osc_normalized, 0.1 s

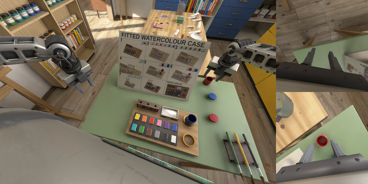R 632 -238 68, 20 -6 -98, -27 -96 0, 56. L 299 360 112, 0 0 -100, 94 -34 0, 44. Base. Head 20 56. Camera 107 24 509, 53 19 -83, 34 -94 0

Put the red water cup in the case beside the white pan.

[0.001, -0.003, -0.025, 0.000, 0.000, 0.000, -0.02, 0.000, 0.000, 0.000, 0.000, 0.000, 0.000, 0.20, 0.000, 0.000, 0.000, 0.000, 0.000]
